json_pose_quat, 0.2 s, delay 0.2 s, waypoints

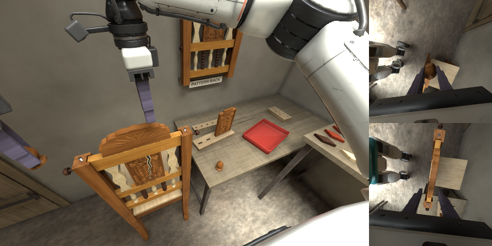R 471 -38 470, -1 -1 -100, 100 4 -1, 54. L 464 265 413, 0 0 -100, 87 50 0, 36. Base. Head -20 41. Camera 149 -29 696, 70 -26 -66, -34 -94 0
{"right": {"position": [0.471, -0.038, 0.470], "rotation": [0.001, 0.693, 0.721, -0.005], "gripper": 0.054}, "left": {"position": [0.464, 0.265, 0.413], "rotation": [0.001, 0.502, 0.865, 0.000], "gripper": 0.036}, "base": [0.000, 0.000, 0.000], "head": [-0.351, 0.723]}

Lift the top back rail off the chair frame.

{"right": {"position": [0.472, 0.014, 0.418], "rotation": [0.000, 0.693, 0.721, -0.001]}, "left": {"position": [0.463, 0.264, 0.414], "rotation": [0.001, 0.505, 0.863, -0.001], "gripper": 0.024}, "base": [0.001, 0.000, 0.000]}
